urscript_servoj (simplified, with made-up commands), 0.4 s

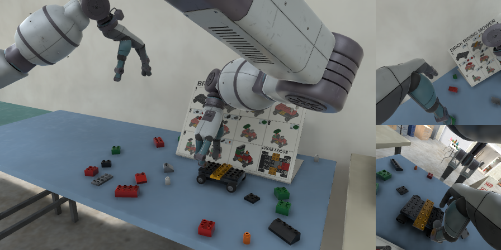R joints 72 24 -81 78 91 -103 -128, 583 -71 58, 0 0 -100, -100 -4 0, 26, tips 24 27 135, 24 92 138, 9 54 93. L joints 39 43 -20 129 34 -97 39, 599 245 306, 0 0 -100, -100 0 0, 119, tips 21 14 152, 30 -130 154, 6 -130 154. Torso joints 535. Base. Camera -119 -468 447, 79 53 -31, 56 -83 -1
right: servoj([1.2633, 0.4215, -1.4068, 1.3630, 1.5881, -1.8015, -2.2270])
right: rq_move(199)
right: set_thumb([0.024, 0.027, 0.135])
right: set_index([0.024, 0.092, 0.138])
right: set_middle([0.009, 0.054, 0.093])
left: servoj([0.6862, 0.7570, -0.3568, 2.2525, 0.5945, -1.6853, 0.6872])
left: rq_move(0)
left: set_thumb([0.021, 0.014, 0.152])
left: set_index([0.030, -0.130, 0.154])
left: set_middle([0.006, -0.130, 0.154])
set_torso([0.535])
set_base([0.000, 0.000, 0.0000])

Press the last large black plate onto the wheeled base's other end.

right: servoj([1.2590, 0.4185, -1.4085, 1.3541, 1.5828, -1.7974, -2.2340])
right: rq_move(206)
right: set_thumb([0.024, 0.028, 0.133])
right: set_index([0.025, 0.087, 0.135])
right: set_middle([0.009, 0.054, 0.094])
left: set_thumb([0.021, 0.013, 0.152])
set_base([0.000, 0.000, 0.0001])
